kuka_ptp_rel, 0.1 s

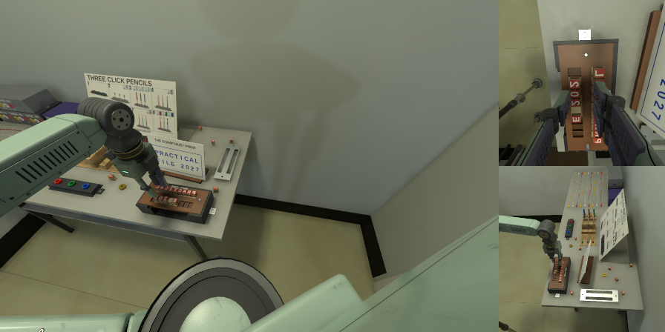R joints -76 108 84 118 71 88 -96, 629 104 897, -1 0 -100, 80 -60 -1, 30. Torso joints 617. Base. Camera 227 -32 1345, 61 -27 -75, -41 -91 0

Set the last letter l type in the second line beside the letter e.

PTP_REL {A1 1.56, A2 -0.27, A3 -0.09, A4 0.28, A5 0.30, A6 -0.05, A7 2.03}
